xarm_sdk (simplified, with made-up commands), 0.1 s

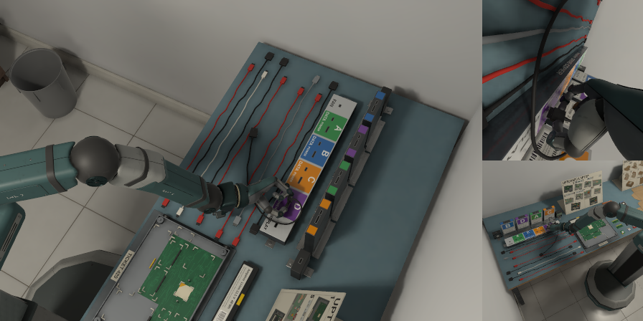R 377 -673 58, -20 -89 -42, 98 -20 -4, 9, tips 20 30 107, 25 63 110, 6 45 63. Base. Camera -157 -789 1431, 41 18 -89, 27 -96 -7
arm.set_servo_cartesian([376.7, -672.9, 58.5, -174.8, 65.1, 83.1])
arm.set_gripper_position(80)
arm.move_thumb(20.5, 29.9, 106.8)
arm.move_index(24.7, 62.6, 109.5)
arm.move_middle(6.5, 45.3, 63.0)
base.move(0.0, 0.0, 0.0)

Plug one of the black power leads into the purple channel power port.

arm.set_servo_cartesian([376.8, -671.8, 56.4, -174.6, 65.1, 83.1])
arm.set_gripper_position(0)
arm.move_thumb(21.2, 45.4, 98.5)
arm.move_index(20.9, 45.8, 98.9)
arm.move_middle(6.5, 45.4, 63.0)
